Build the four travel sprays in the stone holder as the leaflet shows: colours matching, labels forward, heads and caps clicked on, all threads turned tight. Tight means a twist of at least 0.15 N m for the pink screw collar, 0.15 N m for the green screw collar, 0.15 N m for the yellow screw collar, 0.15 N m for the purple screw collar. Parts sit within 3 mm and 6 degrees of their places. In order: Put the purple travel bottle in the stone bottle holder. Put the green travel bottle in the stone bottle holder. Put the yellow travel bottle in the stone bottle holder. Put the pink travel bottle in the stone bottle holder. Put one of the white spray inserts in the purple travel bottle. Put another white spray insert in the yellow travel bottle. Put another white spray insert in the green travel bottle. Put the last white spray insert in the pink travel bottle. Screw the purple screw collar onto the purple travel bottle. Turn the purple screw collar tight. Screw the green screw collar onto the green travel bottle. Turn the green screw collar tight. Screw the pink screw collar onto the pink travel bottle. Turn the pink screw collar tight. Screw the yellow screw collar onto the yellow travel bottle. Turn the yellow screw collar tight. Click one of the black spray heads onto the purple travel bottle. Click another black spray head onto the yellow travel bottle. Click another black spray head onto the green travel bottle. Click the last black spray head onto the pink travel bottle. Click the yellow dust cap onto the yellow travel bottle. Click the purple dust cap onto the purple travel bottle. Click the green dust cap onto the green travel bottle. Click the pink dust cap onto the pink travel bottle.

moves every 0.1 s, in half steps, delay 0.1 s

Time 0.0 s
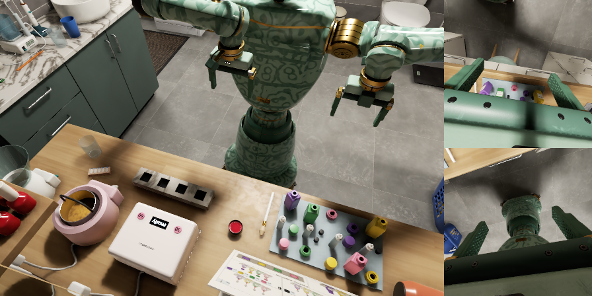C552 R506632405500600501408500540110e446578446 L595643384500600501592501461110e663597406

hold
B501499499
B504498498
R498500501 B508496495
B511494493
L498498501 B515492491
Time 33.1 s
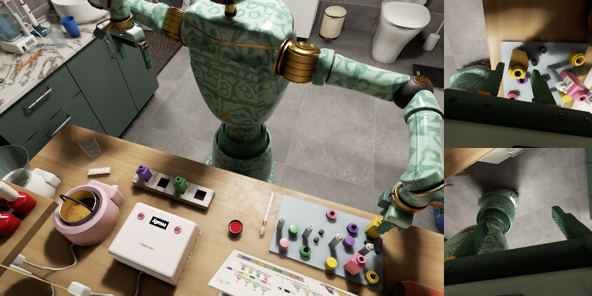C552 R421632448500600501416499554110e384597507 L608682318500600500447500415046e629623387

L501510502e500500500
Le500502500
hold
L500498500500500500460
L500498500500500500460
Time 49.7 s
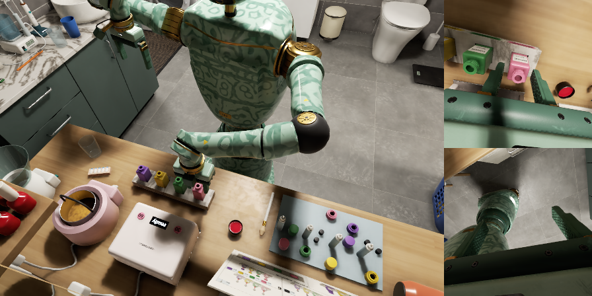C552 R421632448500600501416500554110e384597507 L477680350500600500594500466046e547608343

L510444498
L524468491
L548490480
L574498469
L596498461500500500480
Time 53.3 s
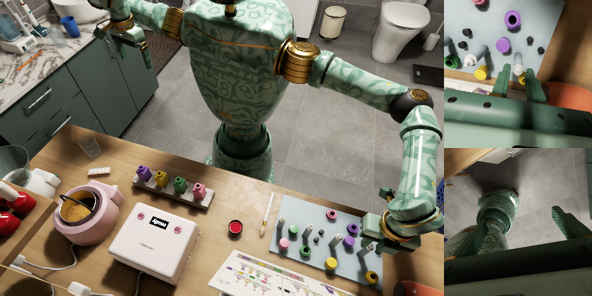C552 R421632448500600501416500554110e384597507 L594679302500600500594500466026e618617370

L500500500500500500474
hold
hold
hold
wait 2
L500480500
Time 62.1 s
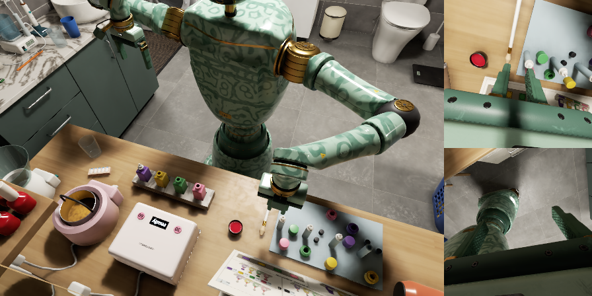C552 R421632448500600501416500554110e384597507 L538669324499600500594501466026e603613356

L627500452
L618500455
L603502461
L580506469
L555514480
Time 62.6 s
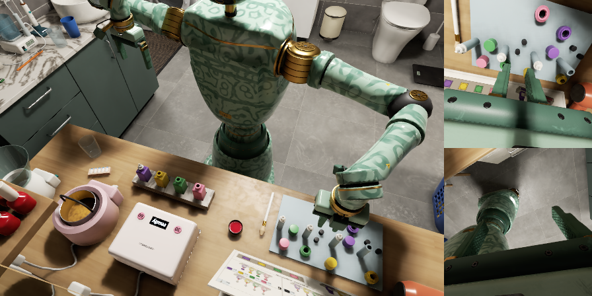C552 R421632448500600501416500554110e384597507 L571670311499600500594501466026e617616367

L530516489
L511510496499500498500
L504502499
hold
hold
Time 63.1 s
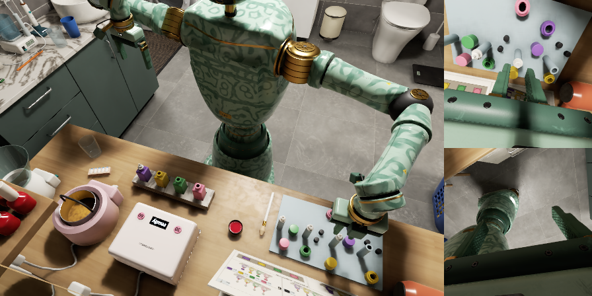C552 R421632448500600501416500554110e384597507 L576672308500600500594500466026e617617368

L501504502
L499512503
L499522503
L500530500
L500526500
L500516500
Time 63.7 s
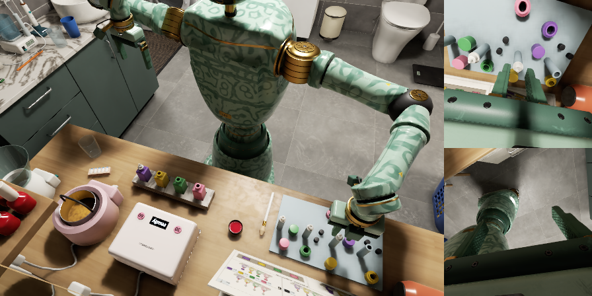C552 R421632448500600501416500554110e384597507 L576678309500600500594500466026e617617368

L501506502
hold
hold
L500500500500500500474
hold
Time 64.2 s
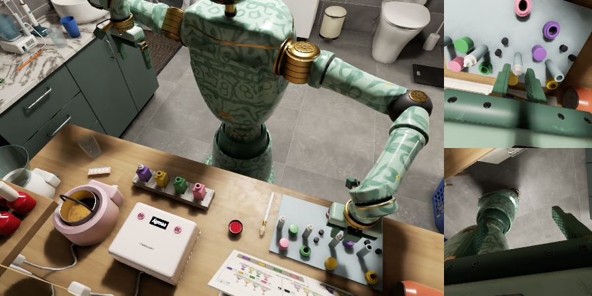C552 R421632448500600501416500554110e384597507 L576679309500600500594500466026e617617368

hold
hold
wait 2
L500480500
L500458500
L501430502
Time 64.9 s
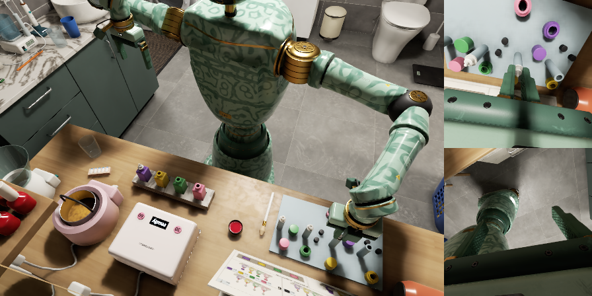C552 R421632448500600501416499554110e384597507 L576676308500600500594500466011e617617368

L501412502
L498414501
L494428502
L477456508
L457482518
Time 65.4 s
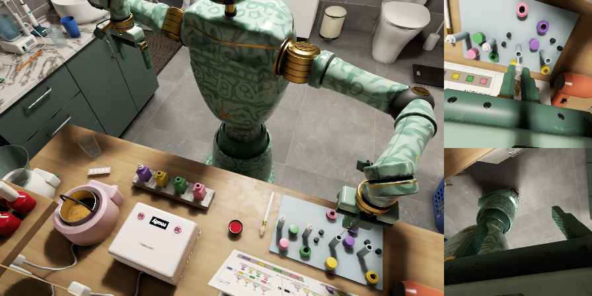C552 R421632448500600501416499554110e384597507 L576658309500600499594500465011e617615367

L429496528
L405500537e476486475
L390500544e467482467
L385498546e457480463
L381498548
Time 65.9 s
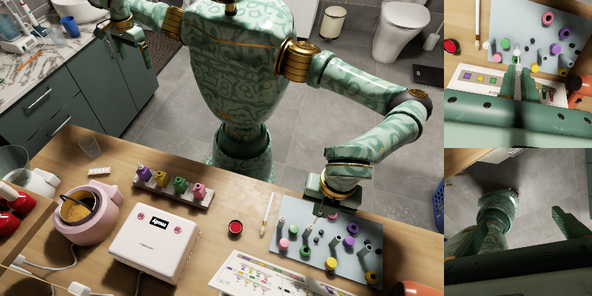C552 R421632448500600501416499554110e384597507 L555655317500600500594499466011e611612362

L379498548
L380500550
L379500548
L379500548
L379498548
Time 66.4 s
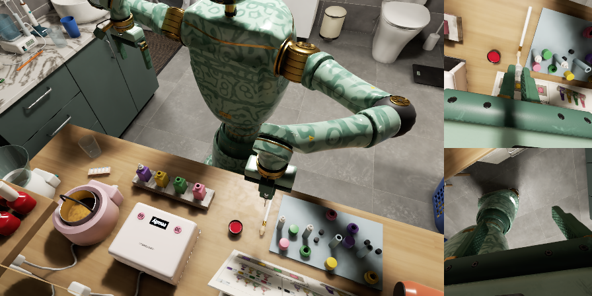C552 R421632448500600501416499554110e384597507 L523655330501600500594499466011e592607350

L379498548
L379498548
L379500548
L379500548
L379500548
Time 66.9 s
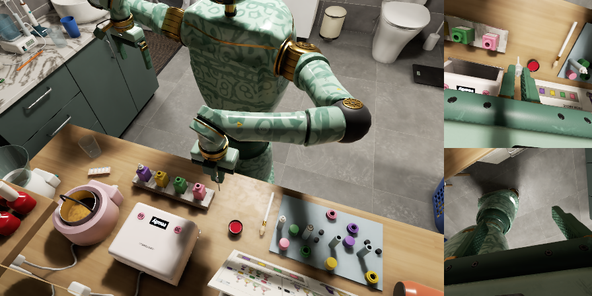C552 R421632448500600501416499554110e384597507 L488655344502600500594499466011e556600343

L379498548
L379498548
L383500547
L396500542
L412502534
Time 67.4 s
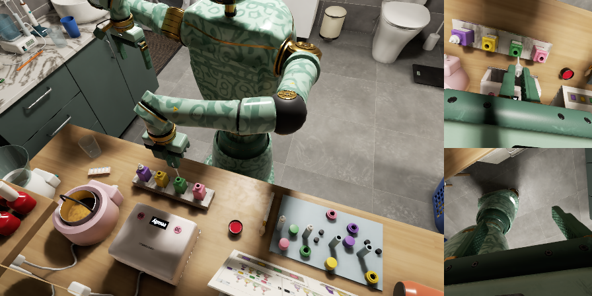C552 R421632448500600501416499554110e384597507 L456656357502600501594499466011e525599351

L439510524
L465516515
L484512504
hold
hold
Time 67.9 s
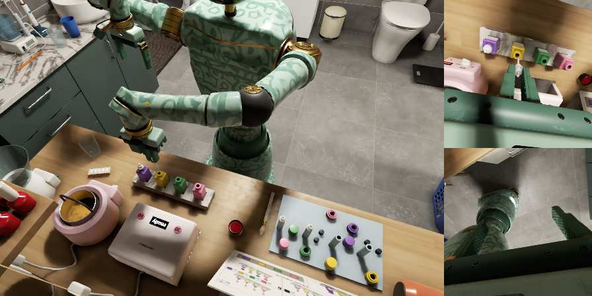C552 R421632448500600501416499554110e384597507 L445658361501600500594499466011e516601356

L501498502
L501500502
L501508502
L501516502
L502524499
L502532499
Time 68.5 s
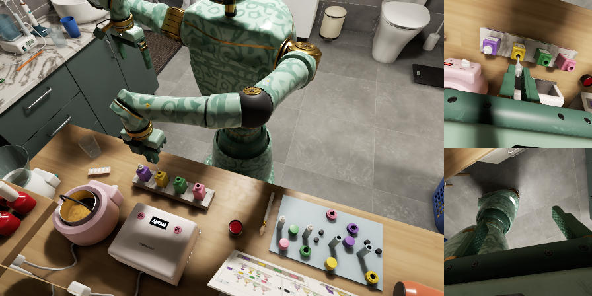C552 R421632448500600501416500554110e384597507 L445661362501600500594500466011e516603355

L501540502
L501544502
L500538500
L502532499
L502526499
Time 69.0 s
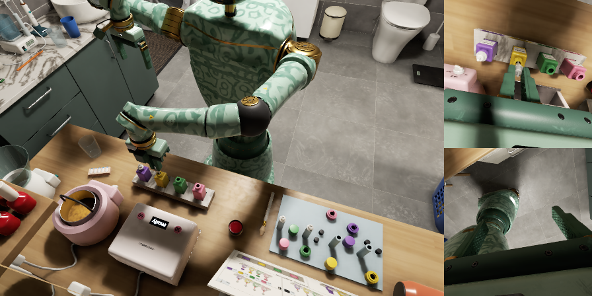C552 R421632448500600501416500554110e384597507 L445670362501600500594500466011e516608354

L501522502
L500516500
L501512502
hold
hold
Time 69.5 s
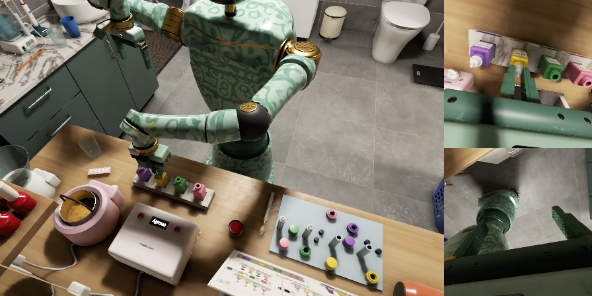C552 R421632448500600501416500554110e384597507 L445676362500600500594500466011e516612354

hold
L500500500500500500515
hold
hold
hold
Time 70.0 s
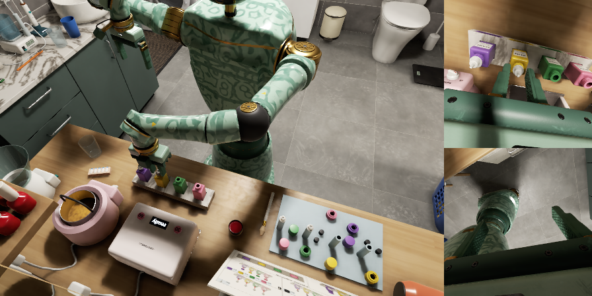C552 R421632448500600501416500554110e384597507 L445676362500600500594500466026e516612354

L502496499
L502482499
L501468502
L501466502
L504472499
L517484494
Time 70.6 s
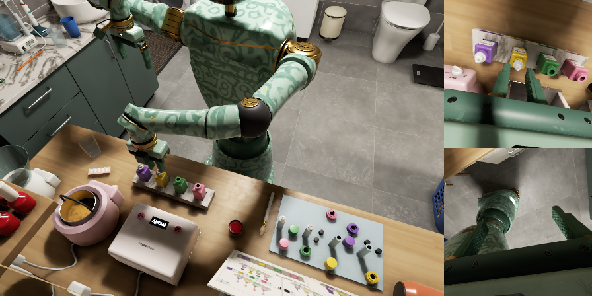C552 R421632448500600501416500554110e384597507 L445670362500600500594500466026e516608354

L534494488
L559498476
L581500466e584502461
L602500459e600504459
L613500455
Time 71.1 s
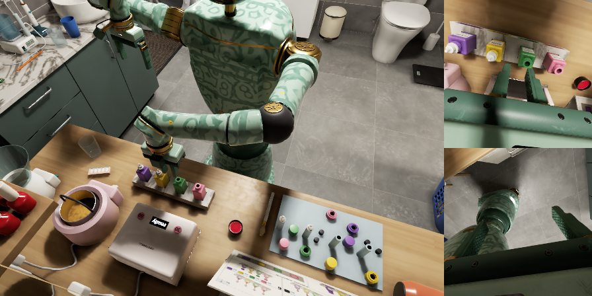C552 R421632448500600501416500554110e384597507 L462669354500600500594500466026e534607346

L617498453
L620500454
L620500454
L619500452
L619500452
